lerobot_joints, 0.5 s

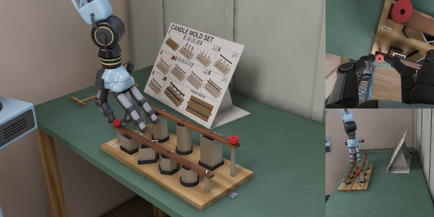R joints 1 21 -42 141 33 27 22, 373 -254 103, 1 0 -100, -6 -100 0, 22, tips 0 -24 175, 30 123 159, 0 21 178, -30 122 159. Torso joints 519. Base. Camera -624 -1020 719, 77 47 -43, 50 -87 -5
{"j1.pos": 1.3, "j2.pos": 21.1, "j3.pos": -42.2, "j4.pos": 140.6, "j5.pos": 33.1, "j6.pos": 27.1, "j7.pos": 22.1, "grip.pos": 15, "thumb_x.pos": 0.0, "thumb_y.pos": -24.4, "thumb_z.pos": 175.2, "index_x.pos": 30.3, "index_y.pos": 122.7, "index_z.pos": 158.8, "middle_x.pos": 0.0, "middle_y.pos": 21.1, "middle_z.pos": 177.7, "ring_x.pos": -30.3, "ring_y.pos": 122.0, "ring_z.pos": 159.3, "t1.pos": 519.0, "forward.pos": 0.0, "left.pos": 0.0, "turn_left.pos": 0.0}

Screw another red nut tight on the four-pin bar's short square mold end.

{"j1.pos": -6.6, "j2.pos": 24.2, "j3.pos": -51.5, "j4.pos": 140.9, "j5.pos": 41.4, "j6.pos": 29.6, "j7.pos": 52.6, "grip.pos": 4, "thumb_x.pos": 0.0, "thumb_y.pos": -11.8, "thumb_z.pos": 171.0, "index_x.pos": 30.3, "index_y.pos": 107.2, "index_z.pos": 169.6, "middle_x.pos": 0.0, "middle_y.pos": 0.4, "middle_z.pos": 170.1, "ring_x.pos": -30.3, "ring_y.pos": 106.7, "ring_z.pos": 170.0, "t1.pos": 519.0, "forward.pos": 0.1, "left.pos": 0.0, "turn_left.pos": 0.0}
